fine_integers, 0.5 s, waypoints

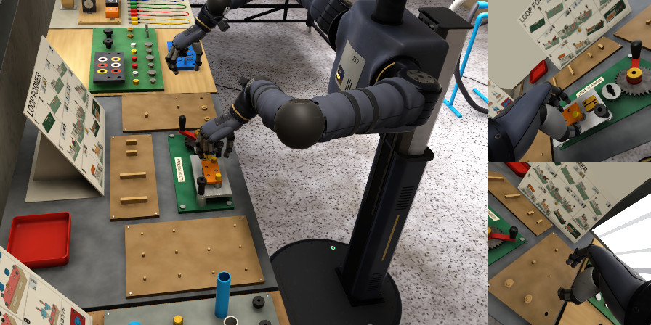R 501 -346 142, 0 0 -100, 99 16 0, 52, tips 15 13 125, 23 80 125, 7 81 126, -10 40 66, -22 39 60. L 473 39 87, 0 0 -100, -100 1 0, 32, tips 15 -14 124, 15 -79 125, 7 -44 74, -10 -40 66, -21 -39 59. Base. Camera 685 1108 890, -21 -77 -60, -97 21 8
50054,-34562,14220,20294,23949,-19,5233,1453,1291,12452,2314,7979,12505,679,8069,12554,-996,4029,6589,-2157,3879,5953,47262,3876,8701,22127,-22293,6,3223,1510,-1434,12415,1537,-7923,12516,660,-4390,7402,-968,-4046,6563,-2146,-3868,5937,0,0,0

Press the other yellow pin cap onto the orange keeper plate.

50039,-34554,14236,20293,23947,-16,5231,1469,1254,12451,2312,7997,12506,677,8083,12555,-999,4033,6606,-2133,3879,5954,47040,9022,15841,21568,-22875,26,3222,1478,-1522,12436,1540,-7945,12517,622,-4395,7358,-969,-4012,6518,-2127,-3871,5951,2,-1,3
